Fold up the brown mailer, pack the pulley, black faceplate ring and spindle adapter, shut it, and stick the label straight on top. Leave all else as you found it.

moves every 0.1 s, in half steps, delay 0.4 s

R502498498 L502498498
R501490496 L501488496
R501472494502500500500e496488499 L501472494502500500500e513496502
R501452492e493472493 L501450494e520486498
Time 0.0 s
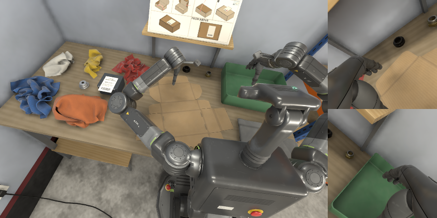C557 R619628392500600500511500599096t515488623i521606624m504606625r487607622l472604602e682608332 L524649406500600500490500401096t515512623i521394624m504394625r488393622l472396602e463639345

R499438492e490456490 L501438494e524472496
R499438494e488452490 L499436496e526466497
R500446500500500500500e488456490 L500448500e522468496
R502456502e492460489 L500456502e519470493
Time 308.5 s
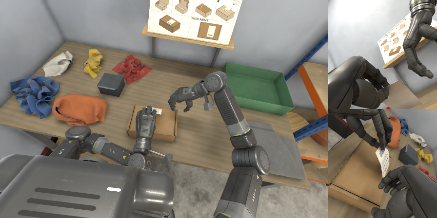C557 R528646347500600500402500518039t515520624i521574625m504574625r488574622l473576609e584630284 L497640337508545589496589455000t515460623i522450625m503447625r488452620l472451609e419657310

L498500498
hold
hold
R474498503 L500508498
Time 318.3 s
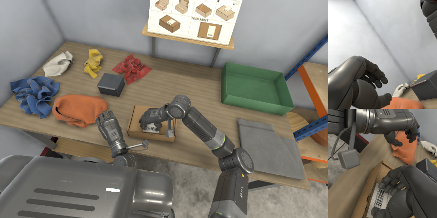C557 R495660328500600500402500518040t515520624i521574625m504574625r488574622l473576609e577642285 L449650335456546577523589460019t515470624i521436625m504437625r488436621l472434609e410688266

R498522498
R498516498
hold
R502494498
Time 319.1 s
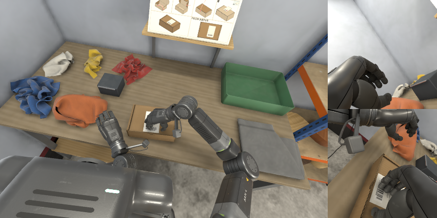C557 R501662329500600501402499518040t515520624i521574625m504574625r488574622l473576609e581642282 L449649335456546577523589460019t515470624i521436625m504437625r488436621l472434609e410688266

R504514532
R501520508
R500518498
R499512496
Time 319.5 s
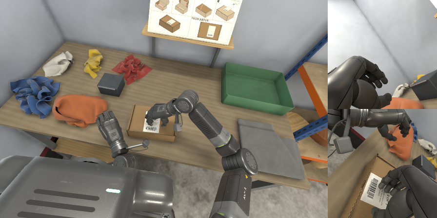C557 R502658334500600500402500518040t515520624i521574625m504574625r488574622l473576609e579640284 L449649335456546577523589460019t515470624i521436625m504437625r488436621l472434609e410688266

R500506498
R502494498
R502478498
R487470504
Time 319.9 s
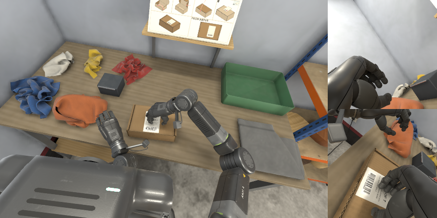C557 R502662337500600500402500517040t515520624i521574625m504574625r488574622l473576609e578641285 L449649335456546577523589460019t515470624i521436625m504437625r488436621l472434609e410688266

R462478513
R456498516
R471514509
R492520501
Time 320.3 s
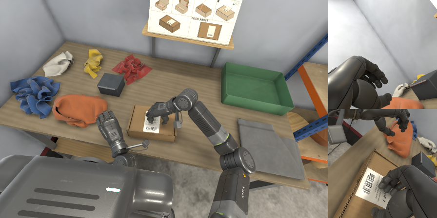C557 R502660337500600500402500518040t515520624i521574625m504574625r488574622l473576609e578640285 L449650335456546577523589460019t515470624i521436625m504437625r488436621l472434609e410688266

R500520498
R502512498
hold
R502496498
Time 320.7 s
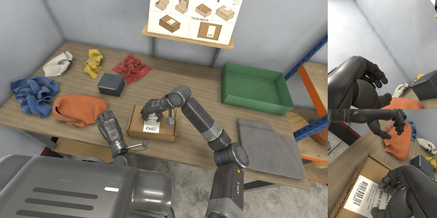C557 R496660339500600500402500518040t515520624i521574625m504574625r488574622l473576609e572639289 L449650335456546577523589460019t515470624i521436625m504437625r488436621l472434609e410688266

R502480498
R516472511m501500500
R540476531
R548496538e512484498
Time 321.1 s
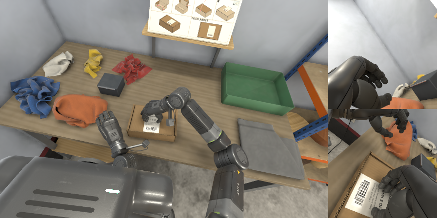C557 R496662339500600501402500518040t515519624i521574625m504574625r488574622l473576609e572641288 L449649335456546577523589460019t515470624i521436625m504437625r488436621l472434609e410688266

R531514523
R509520506
R500518498
R499510496
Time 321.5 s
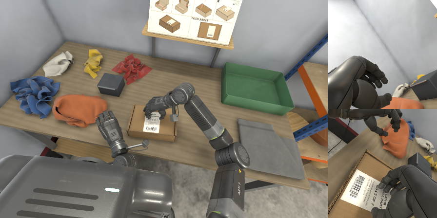C557 R499658342500600500402500518040t515520624i521574625m504574625r488574622l473576609e573638289 L449650335456546577523589460019t515470624i521436625m504437625r488436621l472434609e410688266

R499504496
R500496498m499500501
R500480498
R485472509
